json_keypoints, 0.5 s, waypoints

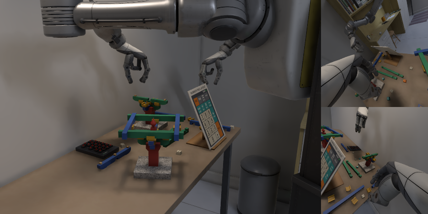R 642 -152 982, -18 12 -98, 50 87 2, 25, tips 15 30 134, 26 71 135, 7 72 135, -11 43 71. L 572 255 1045, 1 -1 -100, -3 100 -1, 32, tips 15 -26 134, 26 -75 136, 7 -75 136, -11 -43 71. Base. Camera -507 711 1288, 85 -44 -29, -46 -89 0
{"right": {"points": [663.3, -166.5, 1098.8, 630.9, -171.6, 981.1, 653.3, -132.3, 982.0], "thumb": [15.2, 30.0, 134.0], "index": [26.0, 71.1, 135.4], "middle": [7.3, 71.8, 134.9], "ring": [-10.6, 43.3, 70.9]}, "left": {"points": [571.6, 255.9, 1165.3, 571.7, 281.2, 1045.1, 573.0, 228.8, 1045.5], "thumb": [14.6, -26.5, 134.4], "index": [26.0, -75.0, 135.7], "middle": [7.0, -75.0, 135.6], "ring": [-10.6, -43.1, 71.3]}, "base": [0.0, 0.0, 0.000]}

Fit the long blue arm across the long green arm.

{"right": {"points": [663.6, -166.5, 1099.8, 631.2, -171.6, 982.2, 653.7, -132.1, 983.0], "thumb": [15.2, 29.9, 134.0], "index": [26.0, 71.0, 135.4], "middle": [7.3, 71.7, 134.9], "ring": [-10.6, 43.2, 70.7]}, "left": {"points": [511.8, 390.1, 1147.3, 525.1, 411.9, 1027.1, 496.8, 367.6, 1027.4], "thumb": [14.2, -27.0, 134.3], "index": [26.0, -74.6, 135.7], "middle": [7.0, -74.5, 135.5], "ring": [-10.6, -43.1, 71.4]}}
